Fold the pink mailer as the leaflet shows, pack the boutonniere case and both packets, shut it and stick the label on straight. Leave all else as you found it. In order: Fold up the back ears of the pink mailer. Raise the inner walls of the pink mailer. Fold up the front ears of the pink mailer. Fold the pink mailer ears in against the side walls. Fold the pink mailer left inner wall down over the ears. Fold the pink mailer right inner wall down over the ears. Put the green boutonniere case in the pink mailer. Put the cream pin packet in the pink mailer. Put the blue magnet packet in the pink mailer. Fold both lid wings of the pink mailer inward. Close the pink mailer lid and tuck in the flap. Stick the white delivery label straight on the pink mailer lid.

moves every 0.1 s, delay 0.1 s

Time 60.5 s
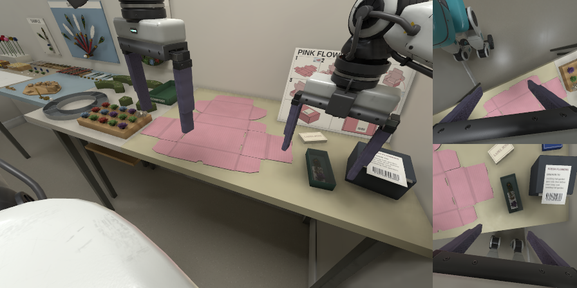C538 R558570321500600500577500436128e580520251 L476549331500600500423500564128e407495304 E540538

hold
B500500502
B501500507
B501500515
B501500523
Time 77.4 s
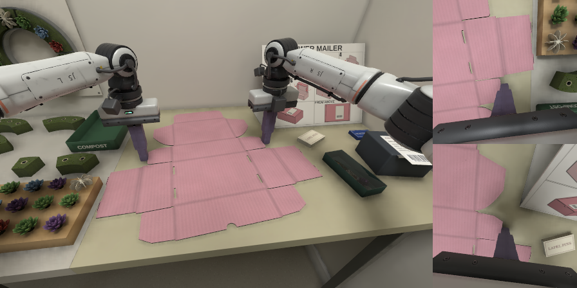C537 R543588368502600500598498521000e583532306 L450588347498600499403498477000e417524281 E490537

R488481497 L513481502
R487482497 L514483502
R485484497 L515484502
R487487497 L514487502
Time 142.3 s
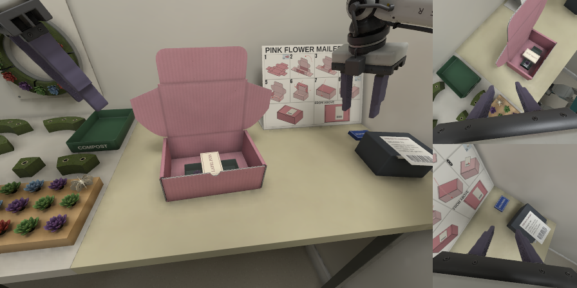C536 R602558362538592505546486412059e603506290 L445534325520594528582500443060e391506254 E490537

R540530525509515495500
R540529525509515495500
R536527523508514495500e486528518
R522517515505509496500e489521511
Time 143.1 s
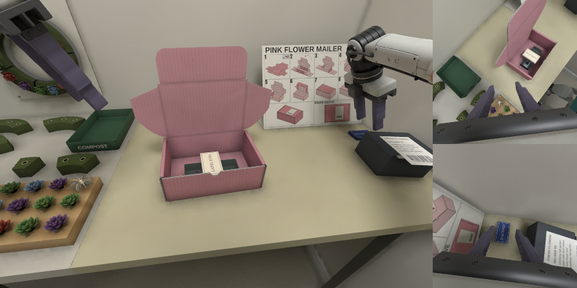C536 R628576378550586505511500401059e597520299 L445534325520594528582500443060e391506254 E490537

hold
hold
R503516502500501501500
R507531503500502501495
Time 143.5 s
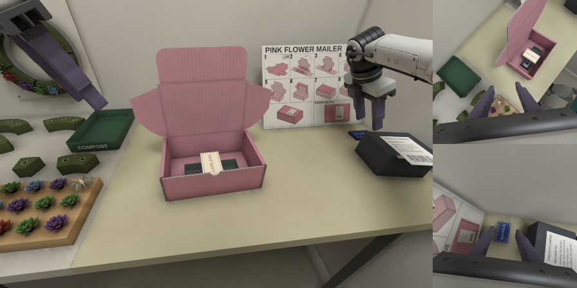C536 R628577378550586506511500401059e597520299 L445534325520594528582500443060e391506254 E490537

R507530503500502500500
R504519501
R501508500
R501503500
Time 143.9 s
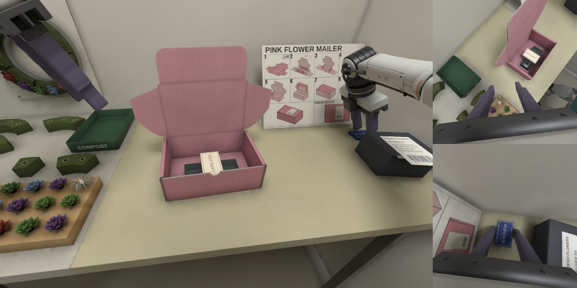C536 R631588378550587504509500400054e596526301 L445534325520594528582500443060e391506254 E490537

hold
R499500500500500500495
R499499500
R500499500500500500495
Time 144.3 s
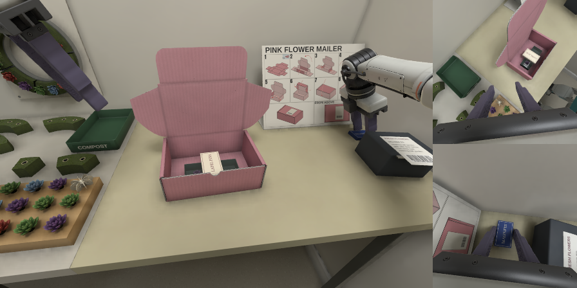C537 R631588378550587504509500400049e596527301 L445534325520594528582500443060e391506254 E490537

hold
R500500500500500500495
hold
R500498500
R500486500500500500505
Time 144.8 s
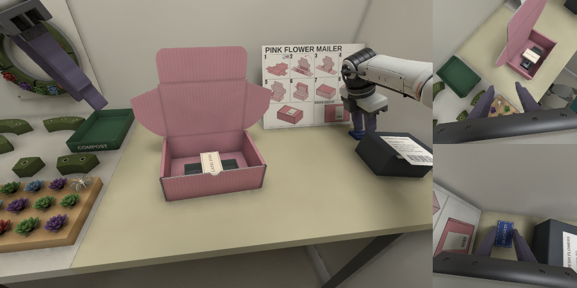C537 R631588378550587504509500400044e596527301 L445534325520594528582500443060e391506254 E490537

R497474500500499500500
R483477495500494501500
R468487489499488502500
R460492485498485503500
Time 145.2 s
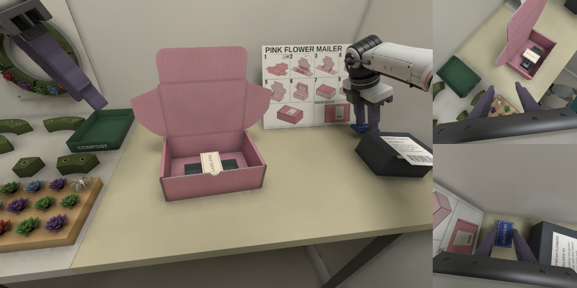C537 R628580378549587506513500401044e598522298 L445534325520594528582500443060e391506254 E490537

R453492484497484504500
R450492483497483505500
R449492483497482505500
R449492483497482505500 L500500500
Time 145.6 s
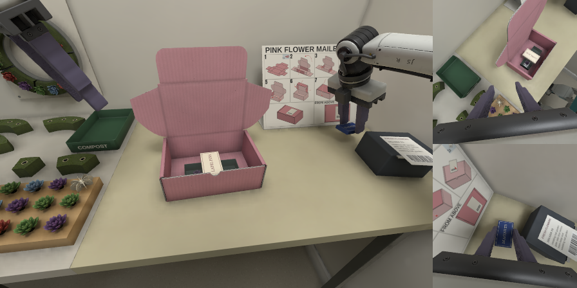C537 R608576371543589515537499407044e607516291 L445534325520594528582500443060e391506254 E490537

R449492483497483504500
R448492483497483504500e499492497
R449492482497482504500e497490498
R449491482498482504500e496491499
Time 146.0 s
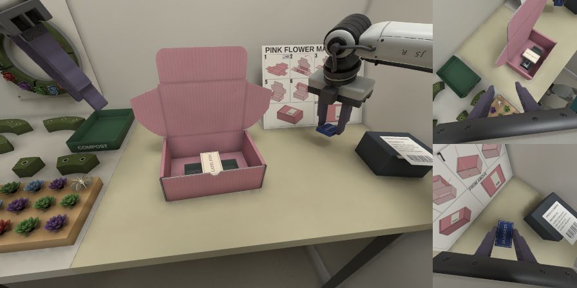C537 R586572364532592522560498420044e609513288 L445534325520594528582500443060e391506254 E490537

R449491483499482502500e494492500
R450492484501482501500e492492502
R450491484502481501500
R450491484502481501500
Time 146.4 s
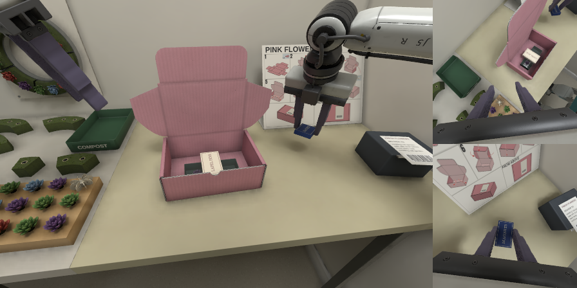C537 R564568356523593529580500440044e607509288 L445534325520594528582500443060e391505254 E490537

R449492484502482501500
R449491483502482500500
R450491483502482500500e482489505
R450492484502482501500e481489505
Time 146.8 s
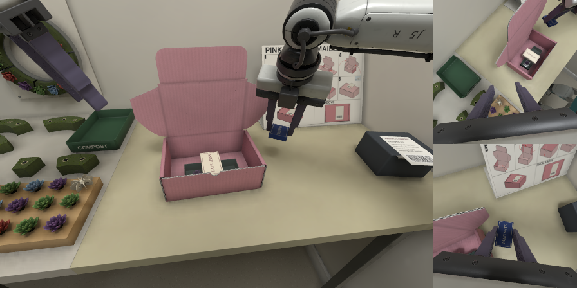C537 R542564348513592538593502465044e601506290 L445534325520594528582500443060e391506254 E490537

R449493483502482501500e479491506
R449496483503482500500e478493507
R450501483504482499500e476495508
R451507484505482499500e474497508
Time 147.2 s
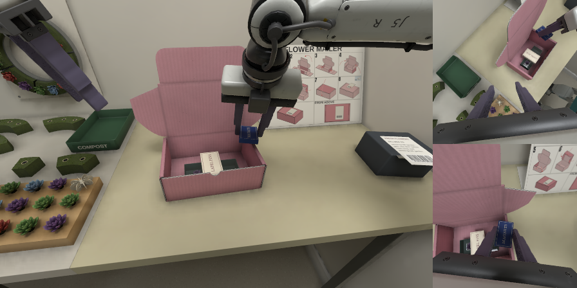C537 R520561341502590543600502491044e591501293 L445534325520594528582500443060e391506254 E490537

R451512484505482499500e472498508
R462510488504486499500
R482505494
hold
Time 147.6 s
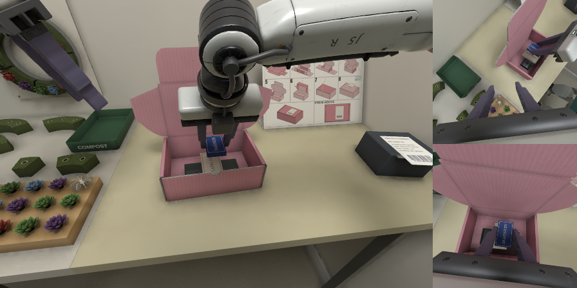C537 R501565334493587548599500514044e580500296 L445534325520594528582500443060e391505254 E490537

R501500500
hold
R500508500 L506501509
R500524500 L518502525
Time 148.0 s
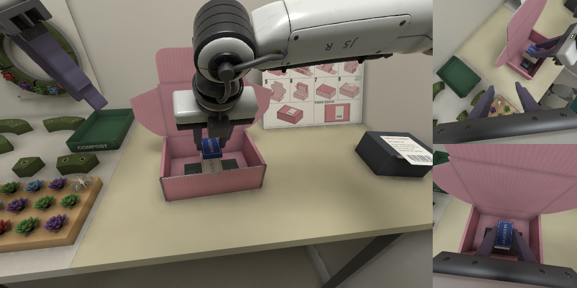C537 R499566334491587549598500517044e579500296 L445534325520594528582500443060e391505254 E490537

R500530501 L526503538
R500523501 L528503541501500501500
R500511500500500500510 L521502531
R500503499501500500509 L510501515
